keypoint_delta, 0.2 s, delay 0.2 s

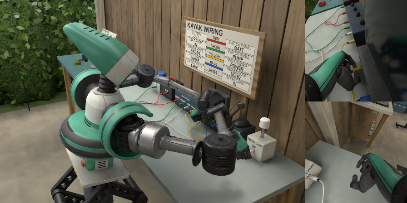R 364 684 947, 25 90 35, 46 20 -86, 13, tips 17 27 106, 18 67 108, 6 43 74, -10 40 66, -21 39 59. L 289 776 1384, 39 92 5, 57 -20 -80, 2, tips 18 -35 106, 18 -57 108, 7 -46 62, -10 -43 56, -22 -42 51. Base. Camera 805, 0 42 91, 100 1 0

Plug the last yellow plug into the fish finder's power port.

R501500500t500499500i500500500m500500499r500500499l500500500 L511499504496501508500500500t504478487i505521485m500500500r500500500l500500500
